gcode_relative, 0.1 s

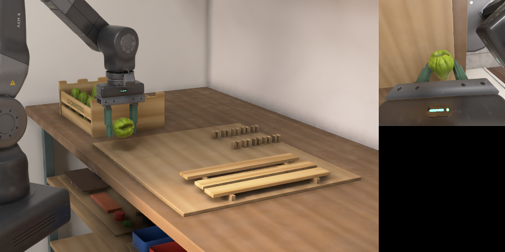R 327 -176 66, 0 0 -100, -76 65 0, 51. Camera -1004 -939 505, 88 38 -27, 40 -92 1

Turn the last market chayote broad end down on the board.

G91 G1 X0.4 Y0.2 Z-2.3 A0.0 B0.0 C0.0 S47.4
